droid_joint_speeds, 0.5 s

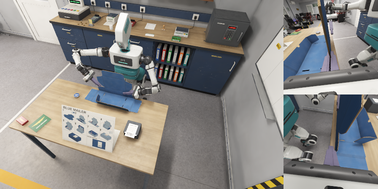R joints 87 72 -83 115 -57 66 -51, 401 -169 847, 2 67 -74, 100 -2 0, 0. L joints 28 29 -2 106 -80 97 -48, 428 117 864, -1 -91 -40, -100 0 1, 3. Torso joints 194. Base. Camera 1334 532 1952, -64 -17 -75, -29 96 3

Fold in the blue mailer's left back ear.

[0.00, -0.09, -0.01, 0.03, -0.06, -0.07, 0.11, 1.00, 0.00, 0.00, 0.00, 0.00, 0.00, 0.00, 0.00, 1.00, 0.000, 0.000, 0.000, 0.000]
